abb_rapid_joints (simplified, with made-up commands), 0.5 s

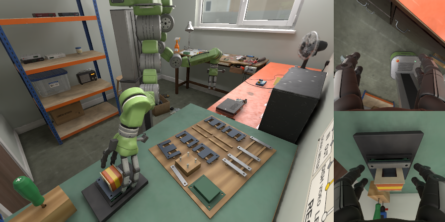R joints 80 18 19 81 121 121 86, 106 -752 926, -23 -37 -90, 85 -53 0, 111, tips 18 -64 147, 18 63 147, -18 63 147, -18 -62 147. L joints 8 -22 61 67 49 -133 131, 449 251 846, 0 0 -100, 0 -100 0, 126, tips 18 74 147, 18 -74 147, -18 -74 147, -18 74 147. Torso joints 730. Base. Camera 349 -1036 1378, -19 82 -54, 98 21 -3
T_ROB_R: MoveAbsJ [79.7,17.9,18.9,80.9,121.4,120.7,85.6], v10, fine, tool0;
T_ROB_R: g_MoveTo 110.6;
T_ROB_R: Set_thumb [17.9,-63.6,146.9];
T_ROB_R: Set_index [18.4,63.0,146.7];
T_ROB_R: Set_middle [-18.4,62.8,147.0];
T_ROB_R: Set_ring [-18.4,-62.3,146.8];
T_ROB_L: MoveAbsJ [8.3,-22.4,60.9,66.9,49.2,-133.4,130.9], v10, fine, tool0;
T_ROB_L: g_MoveTo 126.1;
T_ROB_L: Set_thumb [18.4,74.0,146.6];
T_ROB_L: Set_index [18.4,-74.1,146.5];
T_ROB_L: Set_middle [-18.4,-74.1,146.5];
T_ROB_L: Set_ring [-18.4,74.1,146.5];
Set_torso [729.7];
Set_base [0.0,0.0,0.0];

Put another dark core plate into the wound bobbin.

T_ROB_R: MoveAbsJ [69.8,14.6,26.7,80.6,108.4,143.5,82.2], v300, fine, tool0;
T_ROB_R: g_MoveTo 110.5;
T_ROB_R: Set_thumb [18.0,-63.7,146.9];
T_ROB_R: Set_index [18.4,62.9,146.7];
T_ROB_R: Set_middle [-18.4,63.2,146.9];
T_ROB_R: Set_ring [-18.4,-62.7,146.7];
Set_base [0.1,0.0,0.0];
